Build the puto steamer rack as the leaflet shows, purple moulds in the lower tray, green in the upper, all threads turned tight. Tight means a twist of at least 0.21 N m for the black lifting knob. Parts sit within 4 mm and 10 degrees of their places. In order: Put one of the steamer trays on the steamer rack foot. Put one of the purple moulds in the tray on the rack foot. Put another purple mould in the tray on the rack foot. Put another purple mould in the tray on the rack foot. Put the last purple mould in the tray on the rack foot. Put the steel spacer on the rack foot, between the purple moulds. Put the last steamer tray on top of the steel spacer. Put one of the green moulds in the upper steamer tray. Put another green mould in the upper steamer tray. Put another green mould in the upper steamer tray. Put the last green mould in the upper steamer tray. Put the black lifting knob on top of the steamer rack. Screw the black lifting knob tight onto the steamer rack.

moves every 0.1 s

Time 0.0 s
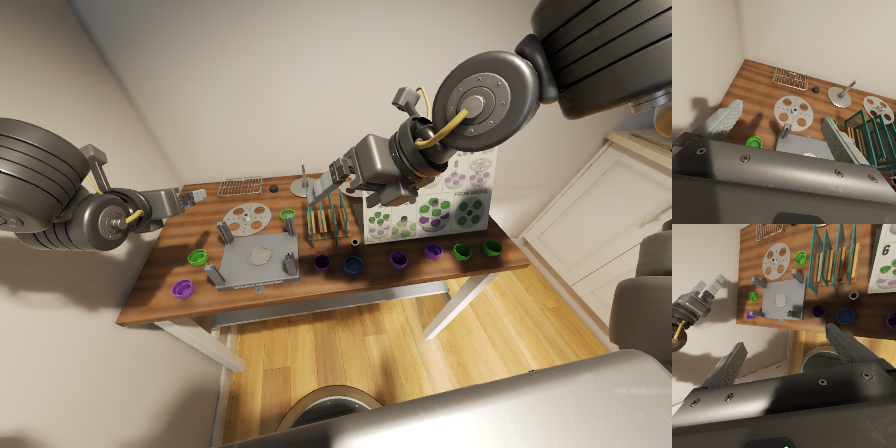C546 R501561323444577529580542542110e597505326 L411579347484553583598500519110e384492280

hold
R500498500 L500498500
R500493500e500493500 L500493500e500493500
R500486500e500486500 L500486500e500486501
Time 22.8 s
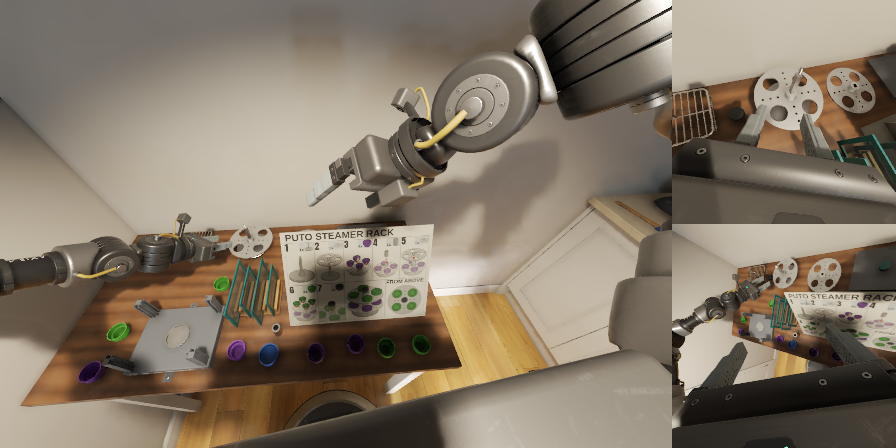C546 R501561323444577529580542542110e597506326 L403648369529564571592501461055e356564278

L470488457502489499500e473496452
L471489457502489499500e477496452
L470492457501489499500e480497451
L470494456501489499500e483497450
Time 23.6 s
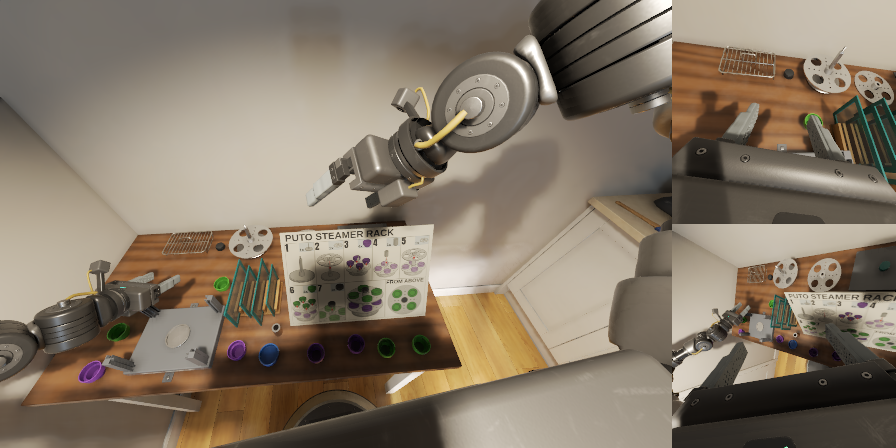C546 R501561323444577529580542543110e597506326 L377642331505560580600501493068e341562235

L469500455502489500500
L469499455502489500500
L470499456502489500500
L470500456502489500500
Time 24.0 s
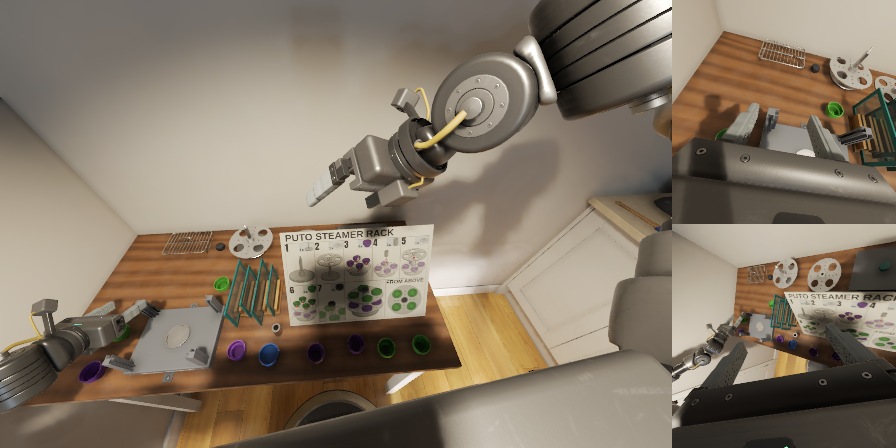C546 R501561323444577529580542543110e597506326 L363641312492558581599501510068e341559216

L469501455502489500500
L469502455502488500500
L469505455502488501500e502490484
L471514459502489501500e499498501
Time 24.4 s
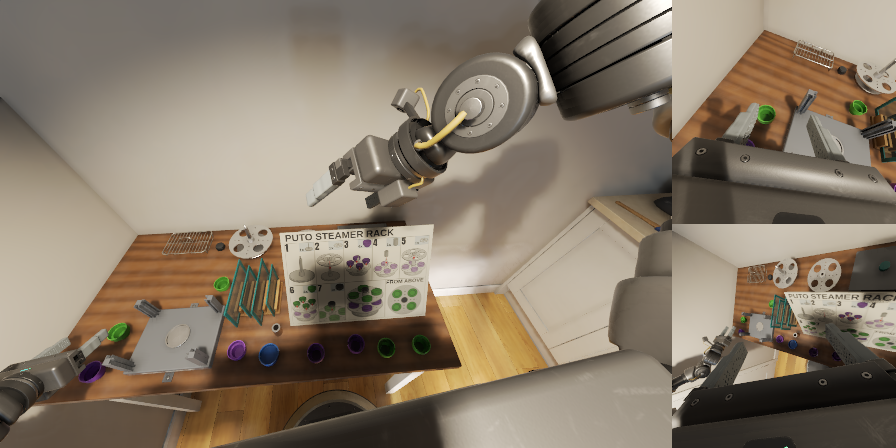C546 R501561323444577529580542543110e597506326 L350643292478556580596500527068e343555204

L474525464502489501500
L482535475502490501500
L489538486501491501500e499536529
L494533494501493500500e501534520
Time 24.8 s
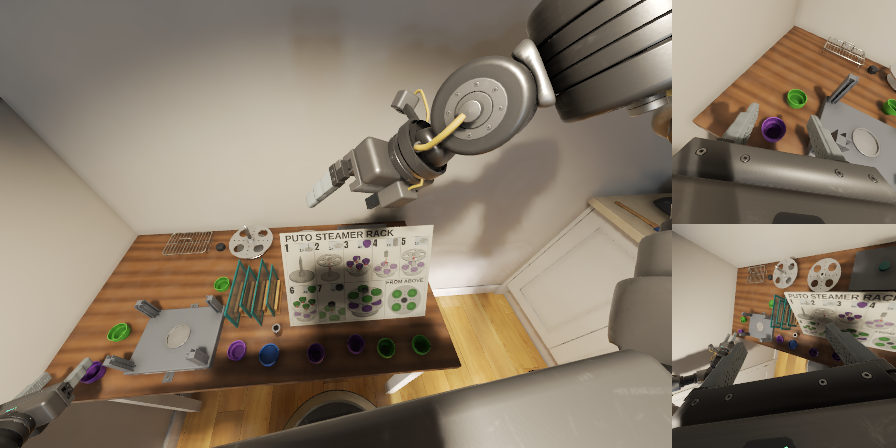C546 R501561323444577529580542542110e597506326 L342655280466553577592501540068e342563213

L498526496501494500500
L500514499
L501508500
hold
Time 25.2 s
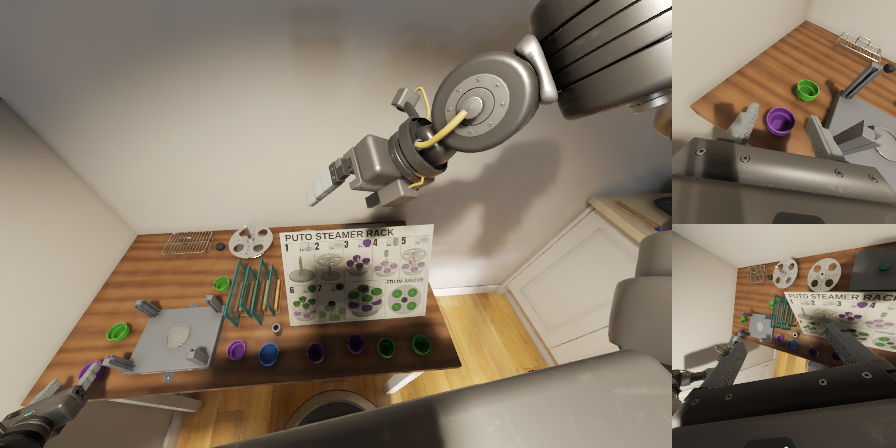C546 R501561323444577529580542543110e597506326 L341663279462552576589500545068e342572217

hold
hold
hold
L499505505
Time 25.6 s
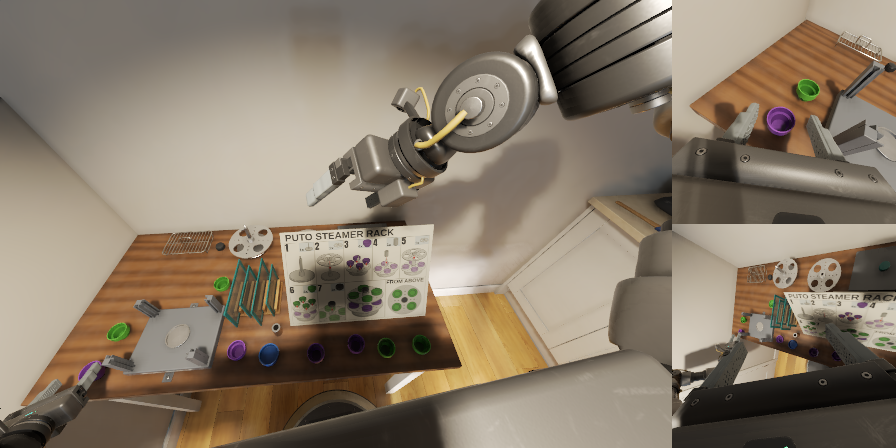C546 R501561323444577529580542542110e597506326 L341663280462552576589500545068e342572217

L496512509
L496518511499500500500
L496519509
L498514505
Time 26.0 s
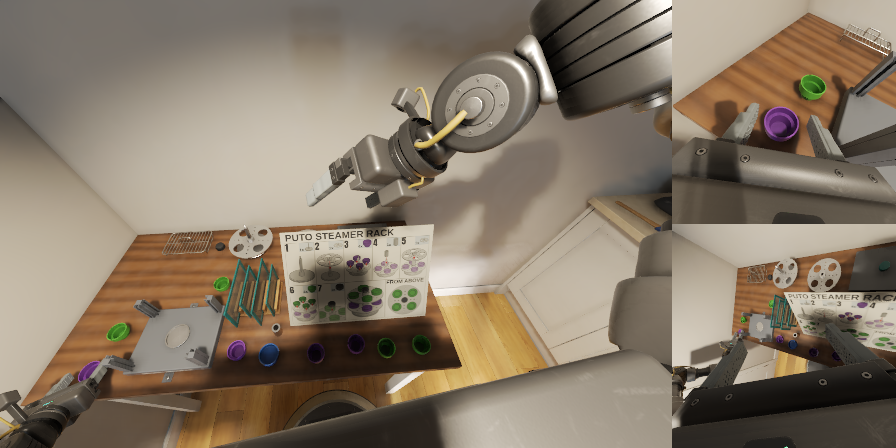C547 R501561323444577529580542542110e597505326 L339671284462553576589501545068e343577221

L499507501
hold
hold
L500500500500500500477
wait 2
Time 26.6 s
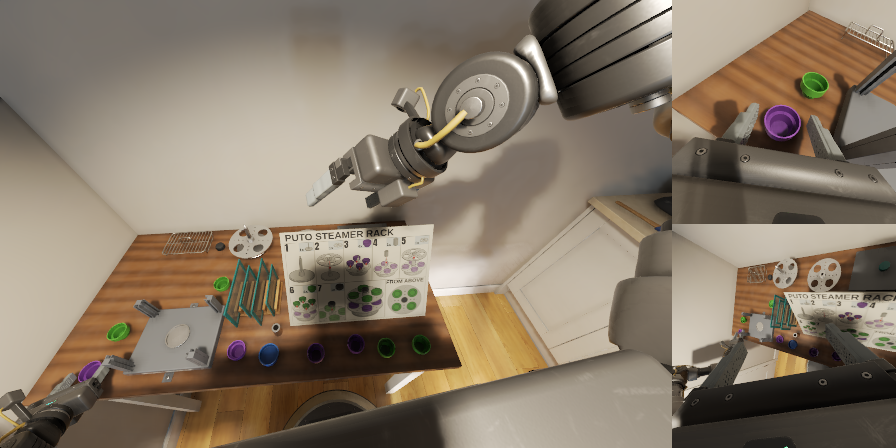C546 R501561323444577529580542542110e597506326 L339672284462553576589500545068e344578222

hold
hold
hold
hold
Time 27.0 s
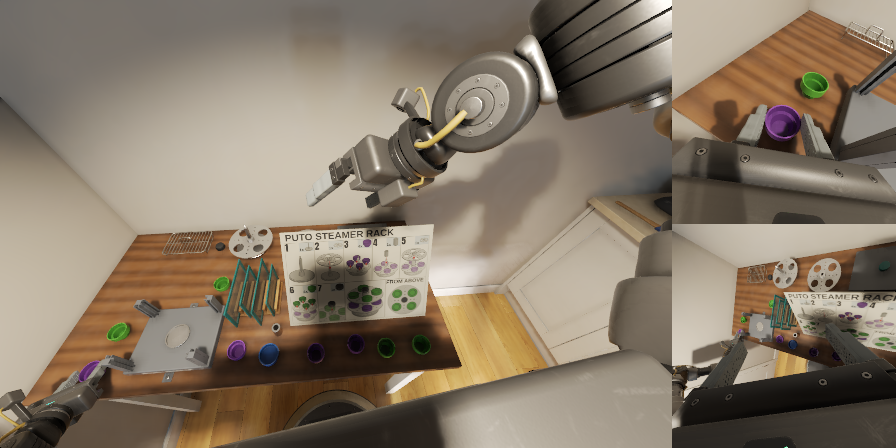C546 R501561323444577529580542542110e597506326 L339672284462553576589500545047e344578222

hold
L500499500
L501492500
L501484500500501500500
L501472500500503500500
